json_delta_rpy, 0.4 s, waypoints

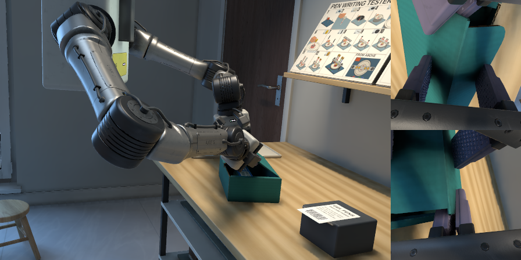R 489 -131 126, 51 75 -42, 58 7 81, 5. L 447 -68 137, 24 2 -97, -97 -8 -24, 62. Base. Camera 336 -1218 422, -1 98 -21, 100 2 6

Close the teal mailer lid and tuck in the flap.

{"right": {"position": {"x": -5.4, "y": 0.3, "z": -5.7}, "rotation": {"roll": 1.2, "pitch": -4.1, "yaw": -0.2}, "grip": 0.00}, "left": {"position": {"x": -0.4, "y": 0.4, "z": -9.4}, "rotation": {"roll": 1.3, "pitch": -16.6, "yaw": -0.1}, "grip": 0.34}, "base": {"forward": -0.1, "left": 0.1, "turn_left": 0.0}}
